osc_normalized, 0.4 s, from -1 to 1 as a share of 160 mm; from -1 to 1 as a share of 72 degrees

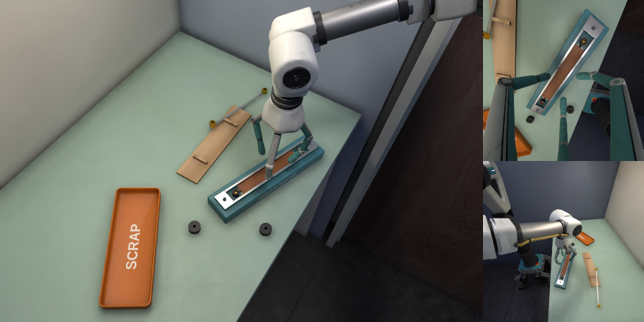R 440 -332 86, 0 0 -100, -96 29 0, 63, tips 0 -38 199, 33 19 199, -33 19 200. Base. Camera 250 208 881, 26 -51 -82, -86 -51 5

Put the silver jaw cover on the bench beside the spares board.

[0.000, 0.000, 0.000, 0.000, 0.000, 0.000, 0.27, 0.000, 0.000, 0.000, 0.000, 0.000, 0.000, 0.000, 0.000, 0.000, 0.000, 0.000, 0.000]
